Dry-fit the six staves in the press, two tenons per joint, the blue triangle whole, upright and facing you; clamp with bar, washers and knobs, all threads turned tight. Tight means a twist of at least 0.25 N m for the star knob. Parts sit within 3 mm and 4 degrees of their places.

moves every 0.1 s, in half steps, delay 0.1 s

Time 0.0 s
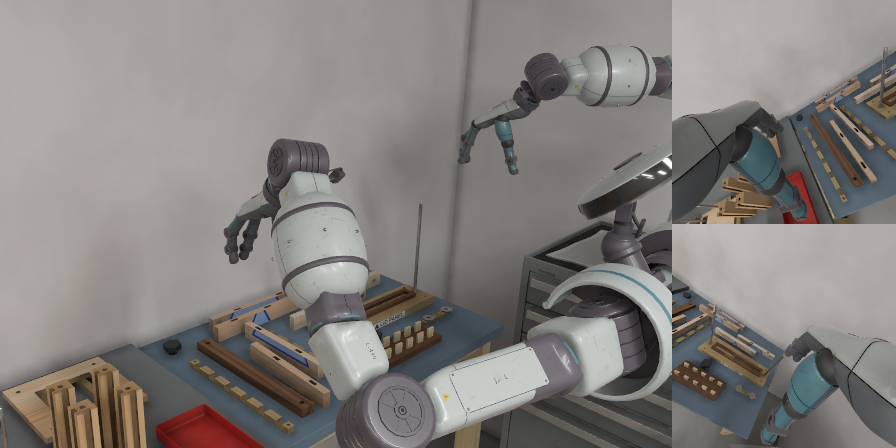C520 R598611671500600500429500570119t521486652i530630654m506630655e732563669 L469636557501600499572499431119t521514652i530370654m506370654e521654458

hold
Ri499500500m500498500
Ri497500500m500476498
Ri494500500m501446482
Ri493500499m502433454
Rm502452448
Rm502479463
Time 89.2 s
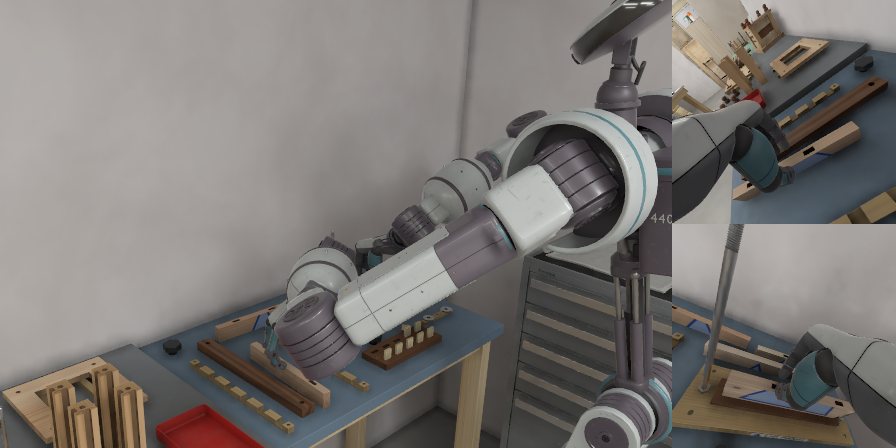C520 R525699678487599510449485585002t521543652i525576655m509554593e635603708 L478713603500600500575500566031t521468653i529416654m506416654e496647508

Rt500493501i499500500
hold
Rt500494502
Rt500501500
Rt500504500
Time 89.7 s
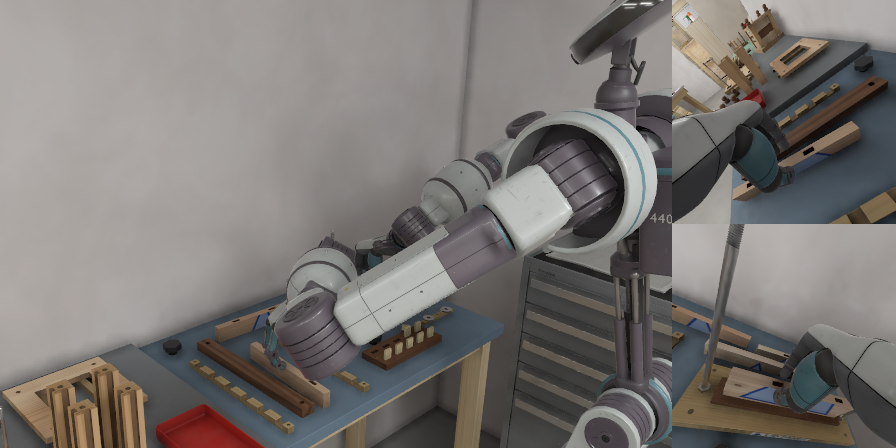C520 R525699678487599509449485585010t521535654i524577655m509554593e635603708 L478713603500600500575500566031t521468653i529416654m506416654e496647508

R500494500
R500478500
R500462500
R500460500
R500468500e502478504
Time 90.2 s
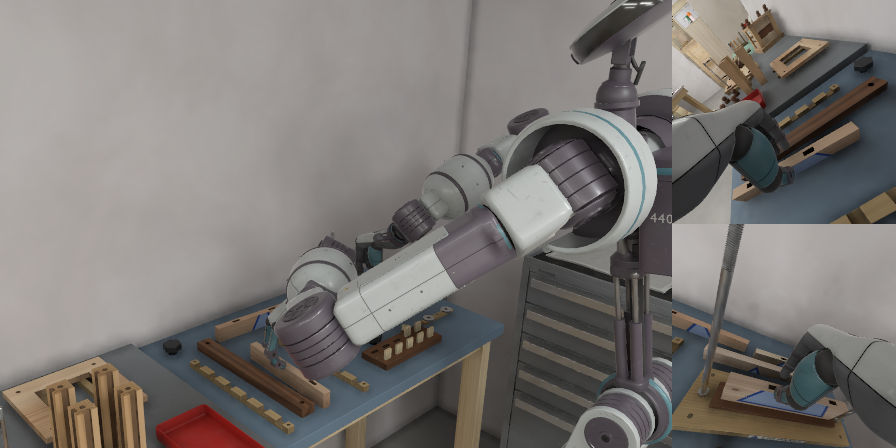C520 R525694678487599510449485585006t521539654i524577655m509554593e636601708 L478713603500600500575500566031t521468653i529416654m506416654e496647508

R500482500e499484502
hold
hold
hold
hold
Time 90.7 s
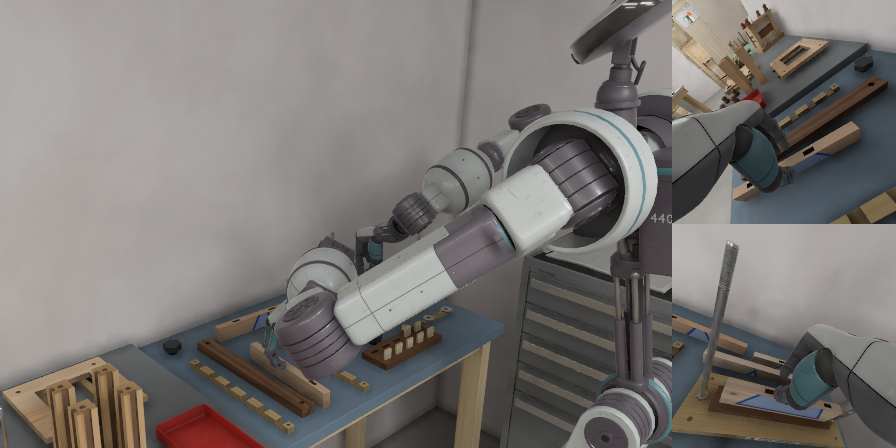C520 R525691678487599510449485585005t521539654i524577655m509554593e636598709 L478713603500600500575500566031t521468653i529416654m506416654e496647508

Rt503518496i506481493
hold
Ri504485494
hold
hold
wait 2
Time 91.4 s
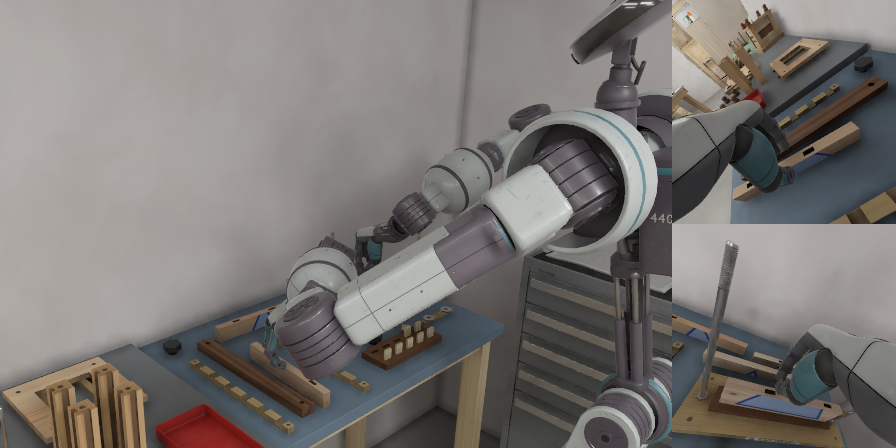C520 R525691678487599510449485585000t523550652i530565651m509554593e636598709 L478713603500600500575500566031t521468653i529416654m506416654e496647508

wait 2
R504504498
R506512495
R505520496
R503524500
R500526500
R500524500e492510497
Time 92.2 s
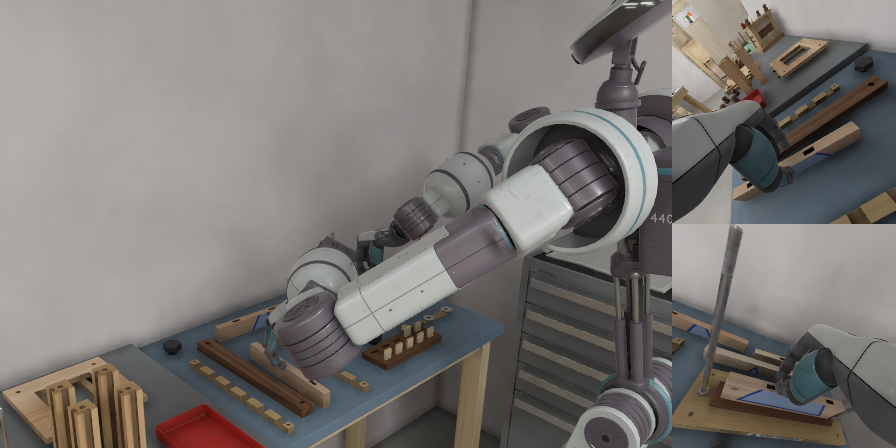C520 R526694677487599510449485585000t523550652i530565651m509554593e637601709 L478713603500600500575500566031t521468653i529416654m506416654e496647508

R500522500
R500520500
R500512500
hold
R500502500
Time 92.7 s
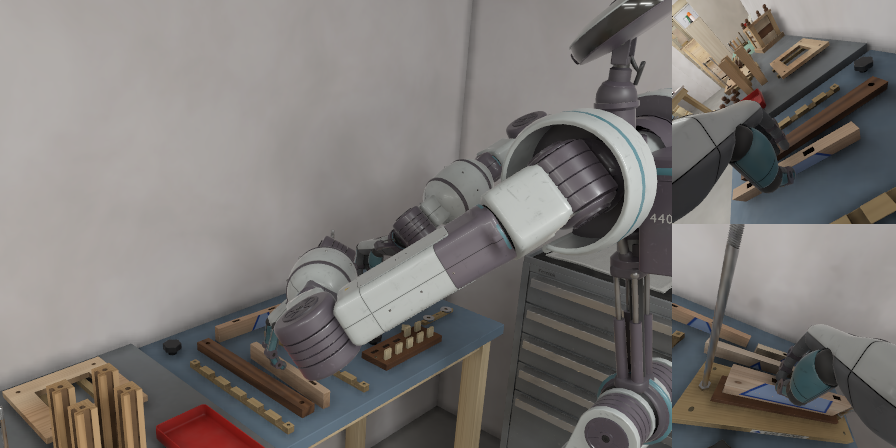C520 R526699677487599510449485585000t523550652i530565651m509554593e636603708 L478713603500600500575500566031t521468653i529416654m506416654e496647508

hold
hold
hold
Rt498488501i495511504
Rt498487501i495514504
Rt499489501i496512503
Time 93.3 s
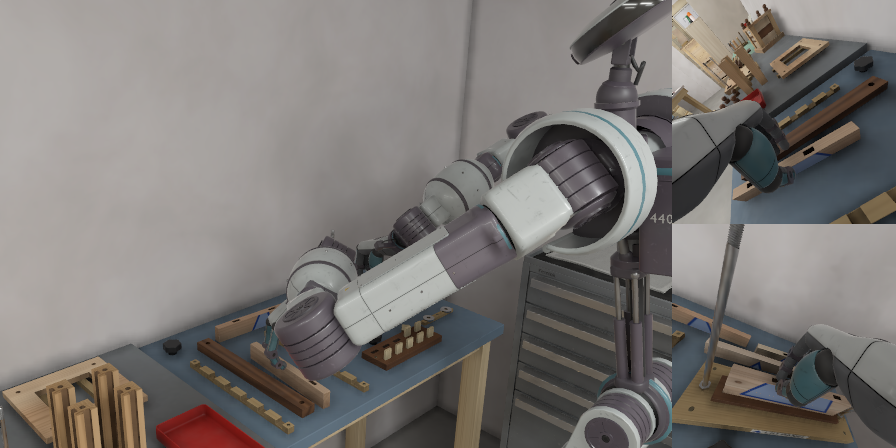C520 R526699677487599510449485585000t522546652i528568653m509554593e636603708 L478713603500600500575500566031t521468653i529416654m506416654e496647508

Ri498508502
Ri497504501
hold
hold
Ri500499499
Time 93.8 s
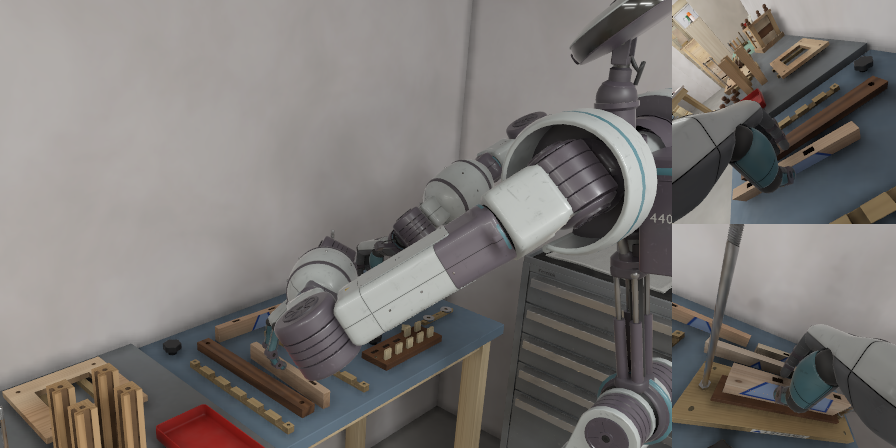C520 R526700677487599510449485585008t522538653i523580656m509554593e636604708 L478713603500600500575500566031t521468653i529416654m506416654e496647508

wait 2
Rt499500500
hold
R500494500
R502486501
R512476507
